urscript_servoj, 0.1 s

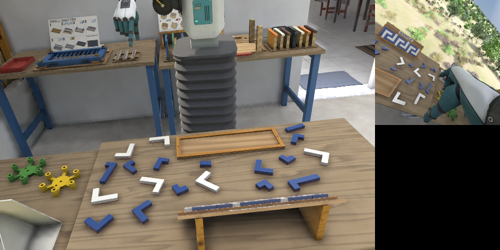R joints -2 147 137 79 -24 78, 433 -250 1261, 5 1 -100, 100 0 5, 72, tips 15 -12 123, 15 106 124, 6 44 74, -10 40 67, -21 39 60. Torso joints 422. Base. Camera 1491 21 1536, -85 -8 -52, -5 100 -8
servoj([-0.0413, 2.5602, 2.3989, 1.3731, -0.4213, 1.3697])
rq_move(64)
set_thumb([0.015, -0.012, 0.123])
set_index([0.015, 0.106, 0.124])
set_middle([0.006, 0.044, 0.074])
set_ring([-0.010, 0.040, 0.067])
set_little([-0.021, 0.039, 0.060])
set_torso([0.422])
set_base([0.000, 0.000, 0.0000])

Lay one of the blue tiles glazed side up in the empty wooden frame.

servoj([-0.0433, 2.5833, 2.3986, 1.3801, -0.4069, 1.3774])
rq_move(65)
set_index([0.016, 0.106, 0.124])
set_little([-0.022, 0.039, 0.059])
set_base([0.000, 0.008, 0.0297])
